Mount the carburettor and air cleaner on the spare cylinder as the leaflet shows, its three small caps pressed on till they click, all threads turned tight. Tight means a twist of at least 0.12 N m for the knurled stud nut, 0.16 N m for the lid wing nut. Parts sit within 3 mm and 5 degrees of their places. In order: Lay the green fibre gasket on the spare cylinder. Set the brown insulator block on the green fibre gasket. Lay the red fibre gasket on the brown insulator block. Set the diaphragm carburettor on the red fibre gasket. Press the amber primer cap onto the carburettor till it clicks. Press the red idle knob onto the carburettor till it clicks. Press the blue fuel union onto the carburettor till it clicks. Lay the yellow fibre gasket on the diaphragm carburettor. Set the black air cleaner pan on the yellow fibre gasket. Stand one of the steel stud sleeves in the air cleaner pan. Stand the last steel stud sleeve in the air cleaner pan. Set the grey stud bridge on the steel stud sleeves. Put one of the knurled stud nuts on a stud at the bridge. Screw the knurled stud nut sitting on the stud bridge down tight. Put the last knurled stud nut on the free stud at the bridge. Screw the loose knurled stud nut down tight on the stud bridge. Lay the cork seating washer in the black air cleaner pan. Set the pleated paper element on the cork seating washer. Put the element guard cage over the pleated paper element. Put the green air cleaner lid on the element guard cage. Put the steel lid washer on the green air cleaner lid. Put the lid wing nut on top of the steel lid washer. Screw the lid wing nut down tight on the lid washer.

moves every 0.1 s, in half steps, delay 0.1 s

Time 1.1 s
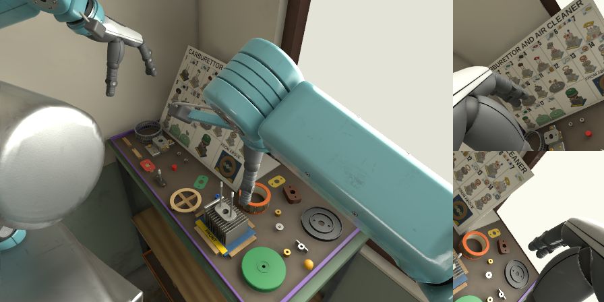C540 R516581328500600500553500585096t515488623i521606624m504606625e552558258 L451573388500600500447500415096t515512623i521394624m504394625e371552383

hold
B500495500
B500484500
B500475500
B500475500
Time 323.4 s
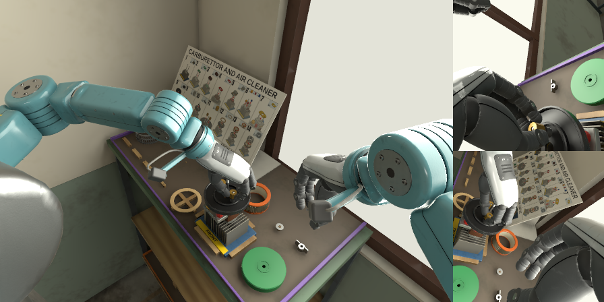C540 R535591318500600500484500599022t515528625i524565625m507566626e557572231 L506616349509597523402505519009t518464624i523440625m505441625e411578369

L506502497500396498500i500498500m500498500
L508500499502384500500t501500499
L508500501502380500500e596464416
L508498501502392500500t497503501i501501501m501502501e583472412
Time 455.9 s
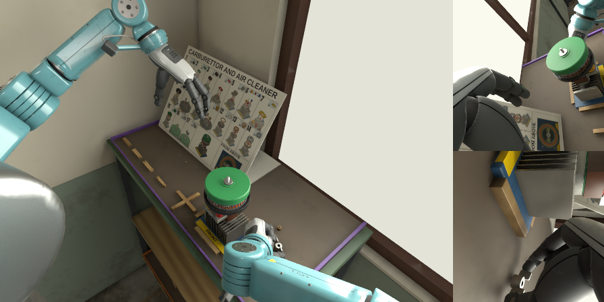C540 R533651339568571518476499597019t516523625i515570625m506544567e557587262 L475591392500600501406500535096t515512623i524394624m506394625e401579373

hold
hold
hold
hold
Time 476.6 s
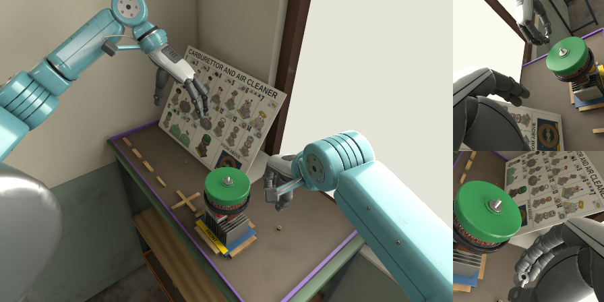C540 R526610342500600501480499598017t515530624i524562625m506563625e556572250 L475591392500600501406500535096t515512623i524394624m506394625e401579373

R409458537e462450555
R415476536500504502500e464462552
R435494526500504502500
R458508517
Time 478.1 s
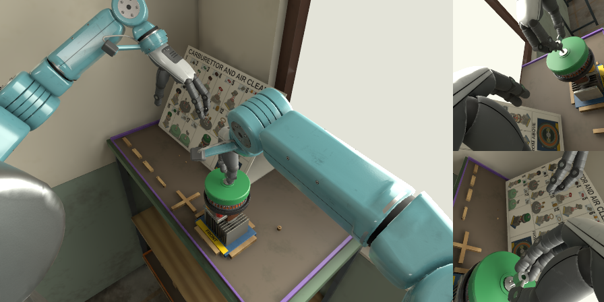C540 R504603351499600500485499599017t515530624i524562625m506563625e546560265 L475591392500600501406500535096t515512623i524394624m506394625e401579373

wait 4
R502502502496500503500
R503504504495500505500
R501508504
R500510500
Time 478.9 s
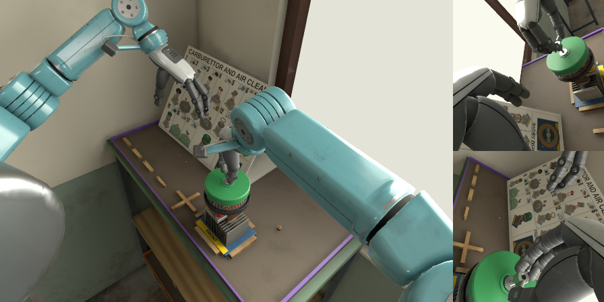C540 R504604352497600498485501599017t515530624i524562625m506563625e546561266 L475591392500600501406500535096t515512623i524394624m506394625e401579373

R500510500
R500508500
hold
R500502500
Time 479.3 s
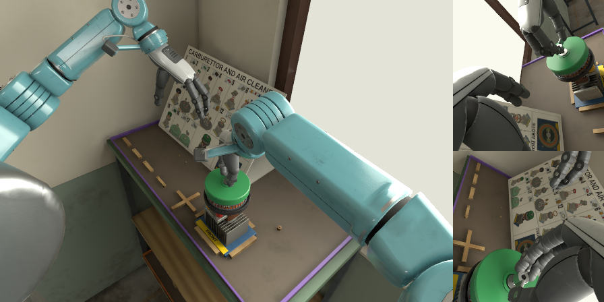C540 R504606352497600498485501599017t515530624i524562625m506563625e547562266 L475591392500600501406500535096t515512623i524394624m506394625e401579373

hold
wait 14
R500504500498500500500
R500508500498504500500
R498508498498532500500
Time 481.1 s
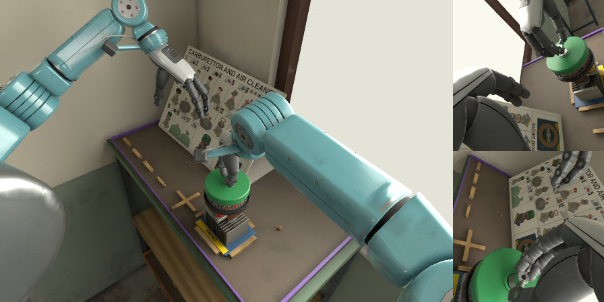C540 R504607352497600497485502599017t515530624i524562625m506563625e547562266 L475591392500600501406500535096t515512623i524394624m506394625e401579373

R496504499500562500500e470454503
R496502499500576500500m499495498
R496502499500578500500t502513497i499493498m499494498
R496502501500578500500t502514496i499492497m499493497e440454532
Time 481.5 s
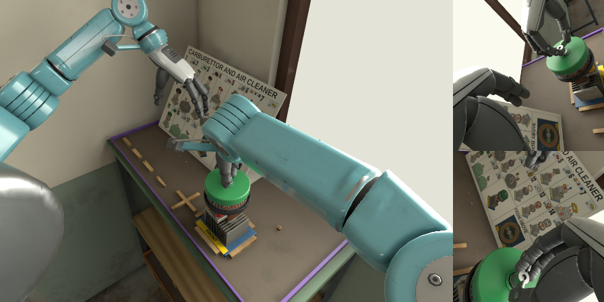C540 R503607351496600499529502596017t514530624i524562625m506563625e542554267 L475591392500600501406500535096t515512623i524394624m506394625e401579373

R496502501500572500500t502515496
R496502501500546500500
Rt503515496
hold
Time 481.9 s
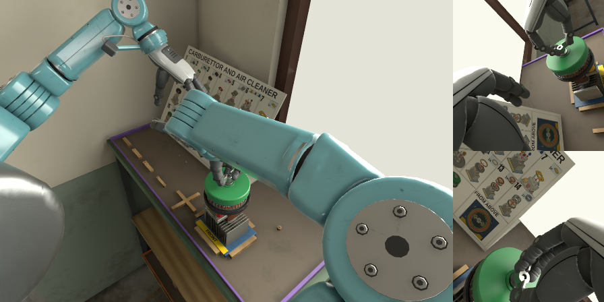C540 R503607352495600501566502575016t513531624i525561625m505562624e531547273 L475591392500600500406500535096t515512623i524394624m506394625e401579373

hold
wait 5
Rt504514496i498492498
Rt502508498i499495499m500496499
Rt500501500i500499500m500499500
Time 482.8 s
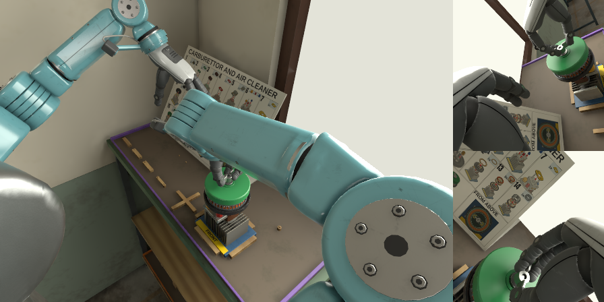C540 R503607352496600501565502576016t514531624i525562625m505562624e531547273 L475591392500600501406500535096t515512623i524394624m506394625e401579373

Rt500499500i500501500m500501500
Rt500498500i500502500m500502500
Rt500498500i500502500m500502500
Rt500498500i500503500m500503500
Rt501492500i500509500m500509500
Rt501490500i499511500m501511500
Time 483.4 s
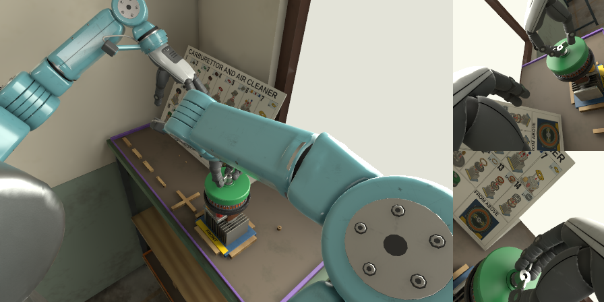C540 R502607352495600501565502576022t513528624i525565625m505565625e531547273 L475591392500600501406500535096t515512623i524394624m506394625e401579373

Rm501508501
Rt501496500i499504500
hold
hold
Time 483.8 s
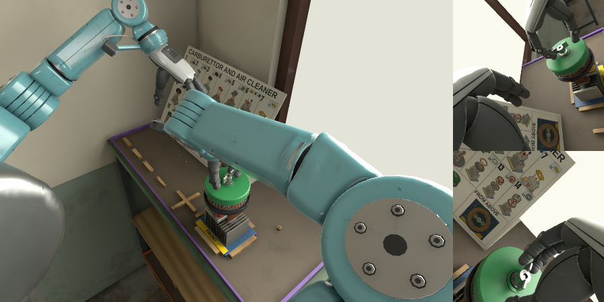C540 R502607352495600501565502576041t515519624i524575625m506575626e531547273 L475591392500600501406500535096t515512623i524394624m506394625e401579373

R499498506499500496500
R495492521499500492500
R493490532499500492500
R493496532
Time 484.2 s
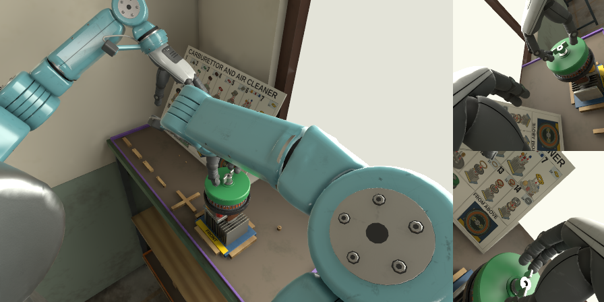C540 R502606355499600500565500576042t515519624i524575625m506575626e529547275 L475591392500600501406500535096t515512623i524394624m506394625e401579373

R500500524
R511500517
R516500514500498500500
R520500521500490500500
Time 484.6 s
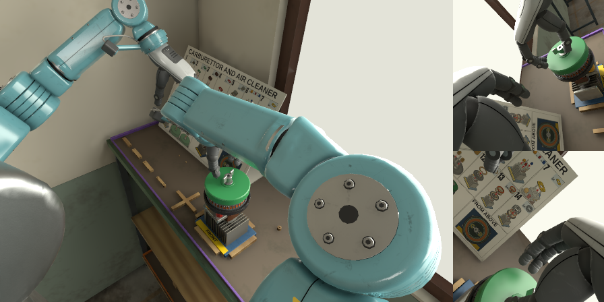C540 R503606359500600500565500576042t515519624i524575625m506575626e526548279 L475591392500600501406500535096t515512623i524394624m506394625e401579373

R522500525500486500500
R525500518500484500500
R527500506500482500500e522508484
R527500492502482500500
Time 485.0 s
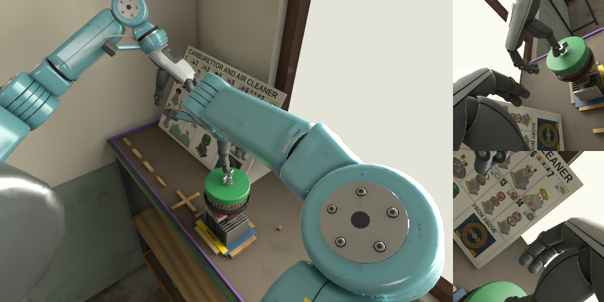C540 R508606364500600500557500582042t515519624i524575625m506575626e529551280 L475591392500600501406500535096t515512623i524394624m506394625e401579373

R522500482502484500500
R514500473500484500500
R503500469500482500500t495499500
R491502469500482500500t494497500
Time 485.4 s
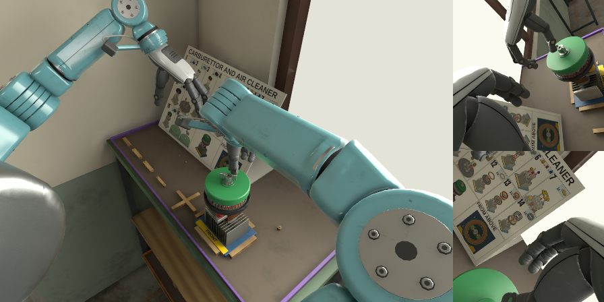C540 R511606360500600500546500589039t518522624i524575625m506575626e535552274 L475591392500600500406500535096t515512623i524394624m506394625e401579373

R478502473498484500500t495495500
R467502483498484500500
R463500496500482500500t499494501
R463500508500482500500t501494501
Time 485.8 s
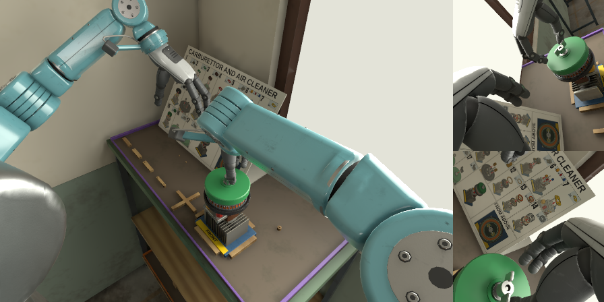C540 R506606355500600500535500594040t512520624i524575625m506575626e538552270 L475591392500600500406500535096t515512623i524394624m506394625e401579373

R469500519500482500500t503495501e487500520
R478500530500484500500t504497500
R491500534500484500500t506500500
R503502532500484500500t506502500
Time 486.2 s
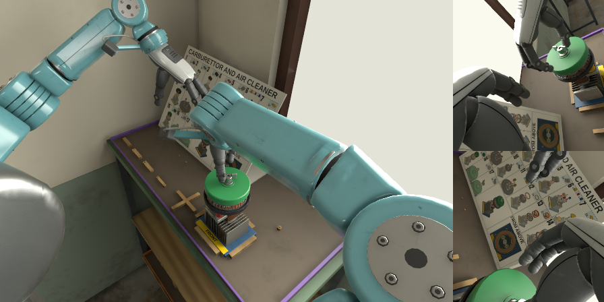C540 R501606360500600500522500598048t511512624i524575625m506575626e536553274 L475591392500600501406500535096t515512623i524394624m506394625e401579373

R514500526502484500500t506506500
R523500519502484500500t504508500
R530500507500484500500t501510500
R532502495500484500500t498510499
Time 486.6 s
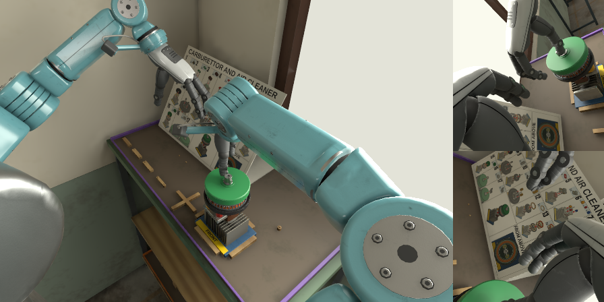C540 R503606365500600500509500600047t520513625i524575625m506575626e537557277 L475591392500600501406500535096t515512623i524394624m506394625e401579373

R527502481500482500500t495507499
R520502471500482500500t494504499
R507502467500484500500t493500500
R493502467500484500500t493496501
